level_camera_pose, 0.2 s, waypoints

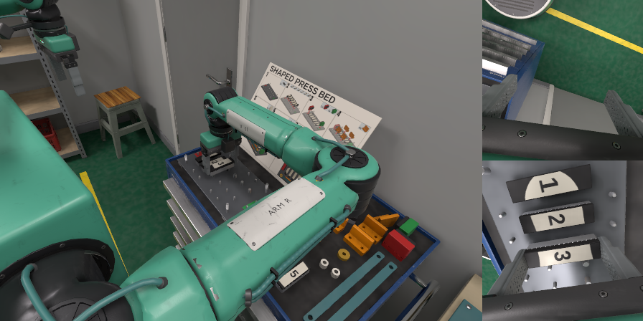R -35 542 622, -1 100 -1, 81 1 58, 85. L -428 318 665, 0 100 0, -73 0 69, 110. Base. Camera 593, 3 64 76, 100 -5 0
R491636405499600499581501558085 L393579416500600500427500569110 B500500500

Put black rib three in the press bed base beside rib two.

R491636405499600499581501558075
